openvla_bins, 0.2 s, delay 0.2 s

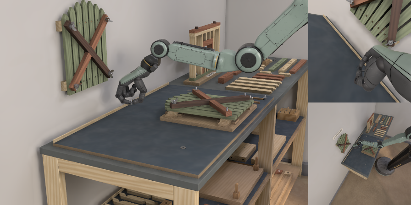R -94 8 1753, 2 95 30, -99 -4 17, 2, tips 22 40 129, 25 70 130, 8 52 81, -14 50 72. Base. Camera 580, -2 -96 -29

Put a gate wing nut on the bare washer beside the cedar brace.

128 114 124 128 128 128 0 128 128 128 128 128 128 128 128 128 128 128 128 128 128 128
